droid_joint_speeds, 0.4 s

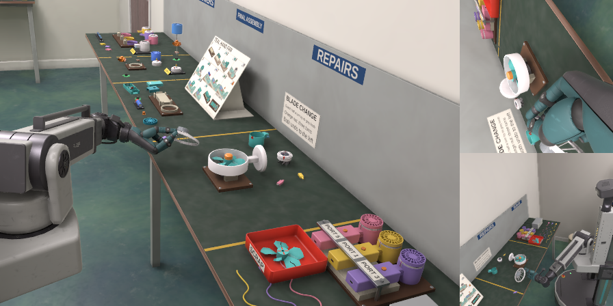R joints -49 74 62 100 84 70, 574 263 106, 91 -26 33, 9 -64 -76, 0, tips 14 45 121, 22 53 121, 3 49 123, -8 29 64, -17 31 56. Torso joints 500. Base. Camera -156 -884 712, 58 69 -44, 78 -62 7

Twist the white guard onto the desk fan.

[-0.04, -0.01, -0.017, 0.01, -0.04, 0.42, 1.00, 0.017, 0.006, -0.001, 0.000, 0.000, 0.000, -0.001, -0.002, 0.001, 0.000, 0.000, 0.000, 0.000, 0.000, 0.000, 0.000, 0.000, 0.000, 0.000]
